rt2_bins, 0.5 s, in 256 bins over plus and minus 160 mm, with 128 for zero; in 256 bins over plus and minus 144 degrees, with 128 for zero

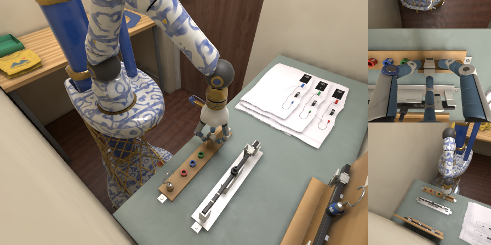R 453 148 59, 2 -1 -100, 40 92 0, 40, tips 0 -28 146, 25 14 147, -24 14 147. Base. Camera 710 -205 613, -50 44 -75, 68 74 -2

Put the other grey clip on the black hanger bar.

0 128 128 128 128 128 128 221 128 137 128 119 124 128 136 123 128 128 128 128
